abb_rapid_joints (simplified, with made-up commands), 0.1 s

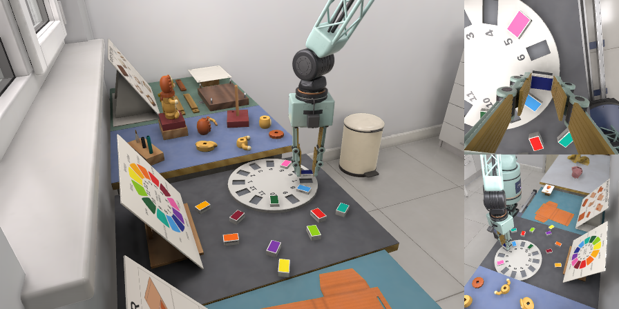R joints 64 48 102 1 31 45, 375 -703 65, 0 1 -100, -94 34 0, 40. Torso joints 158. Base. Camera 854 113 664, -24 -83 -50, -95 30 -6
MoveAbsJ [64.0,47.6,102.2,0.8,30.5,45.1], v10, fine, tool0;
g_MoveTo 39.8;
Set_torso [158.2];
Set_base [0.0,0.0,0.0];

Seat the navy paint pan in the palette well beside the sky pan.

MoveAbsJ [63.9,47.8,102.4,0.4,30.0,45.6], v40, fine, tool0;
g_MoveTo 31.2;
Set_base [-0.1,-0.2,0.0];
